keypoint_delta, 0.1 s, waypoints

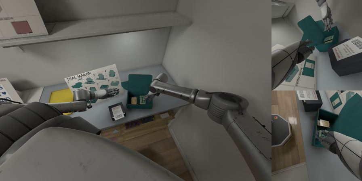R 169 691 423, 47 85 -25, -75 53 39, 39, tips 30 105 101, 29 155 105, 4 166 110, -18 153 110. L -229 708 455, 20 97 15, -79 25 -57, 39, tips 30 -105 101, 29 -155 104, 5 -166 110, -18 -153 110. Base. Head 28 52. Camera 818, 0 79 62, 100 0 0

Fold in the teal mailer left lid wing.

R482544507499499503507496498t500500500i501500500m500500500r500503496 L479509500522497518511489513t500500500i501500500m500500500r500497496 E500500
